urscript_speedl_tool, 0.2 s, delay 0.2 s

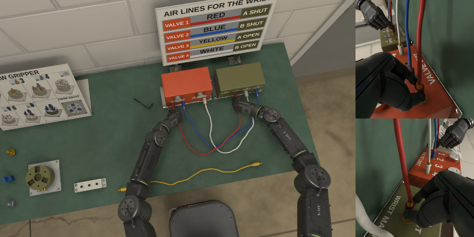R 274 1204 385, -15 55 82, -98 -1 -18, 2, tips 15 29 104, 13 50 106, 6 38 52, -8 36 47, -18 35 42. L -20 1204 332, -15 55 82, -98 0 -18, 2, tips 13 -28 104, 14 -49 105, 5 -38 53, -8 -36 47, -18 -35 43. Base. Camera 1263, 0 97 23, 100 0 0

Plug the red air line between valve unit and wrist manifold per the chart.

speedl(in_tool([-0.012, 0.002, 0.016, 0.00, 0.00, 0.00]), a=5) # right
rq_move(255) # right
set_thumb([0.000, 0.000, 0.000]) # right
set_index([0.000, 0.000, 0.000]) # right
set_middle([0.000, 0.000, 0.000]) # right
set_ring([0.000, 0.000, 0.000]) # right
set_little([0.000, 0.000, 0.000]) # right
speedl(in_tool([-0.012, 0.001, 0.017, 0.00, 0.00, 0.00]), a=5) # left
rq_move(255) # left
set_thumb([0.000, 0.000, 0.000]) # left
set_index([0.000, 0.000, 0.000]) # left
set_middle([0.000, 0.000, 0.000]) # left
set_ring([0.000, 0.000, 0.000]) # left
set_little([0.000, 0.000, 0.000]) # left
set_base([0.000, 0.000, 0.00])
